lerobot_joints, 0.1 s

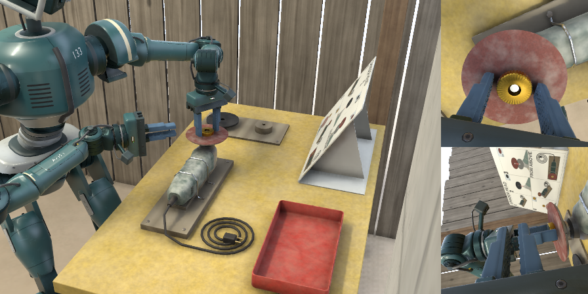R joints 57 19 -89 122 -21 -39 -13, 359 172 201, 46 89 -1, 0 -1 -100, 11. L joints 48 72 -39 126 -93 105 38, 348 317 145, 0 0 -100, -17 -98 0, 49. Torso joints 360. Base. Camera 1330 -626 858, -61 62 -49, 71 70 0
{"right_j1.pos": 57.3, "right_j2.pos": 18.7, "right_j3.pos": -89.1, "right_j4.pos": 121.8, "right_j5.pos": -20.9, "right_j6.pos": -38.7, "right_j7.pos": -13.3, "right_grip.pos": 10, "left_j1.pos": 48.2, "left_j2.pos": 72.1, "left_j3.pos": -39.2, "left_j4.pos": 126.1, "left_j5.pos": -93.4, "left_j6.pos": 105.3, "left_j7.pos": 38.1, "left_grip.pos": 45, "t1.pos": 360.0, "forward.pos": 0.0, "left.pos": 0.0, "turn_left.pos": 0.0}

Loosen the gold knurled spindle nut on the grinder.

{"right_j1.pos": 57.3, "right_j2.pos": 18.7, "right_j3.pos": -89.1, "right_j4.pos": 121.8, "right_j5.pos": -20.9, "right_j6.pos": -38.7, "right_j7.pos": -13.3, "right_grip.pos": 10, "left_j1.pos": 48.1, "left_j2.pos": 72.5, "left_j3.pos": -39.2, "left_j4.pos": 126.1, "left_j5.pos": -93.1, "left_j6.pos": 104.7, "left_j7.pos": 9.4, "left_grip.pos": 45, "t1.pos": 360.0, "forward.pos": 0.0, "left.pos": 0.1, "turn_left.pos": 0.0}
